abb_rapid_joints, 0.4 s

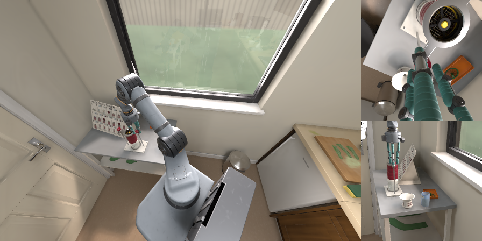R joints 38 -32 46 95 -12 45 -121, 585 -141 251, 0 0 -100, 97 23 0, 37. Torso joints 937. Base. Camera -13 106 989, 40 -53 -75, -80 -60 0
MoveAbsJ [38.2,-32.0,46.3,95.3,-11.5,44.6,-121.4], vmax, fine, tool0;
g_MoveTo 36.7;
Set_torso [937.4];
Set_base [0.0,0.0,0.0];

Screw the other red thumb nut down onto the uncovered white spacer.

MoveAbsJ [37.3,-30.7,46.1,95.8,-11.4,44.3,-114.7], vmax, fine, tool0;
g_MoveTo 21.8;
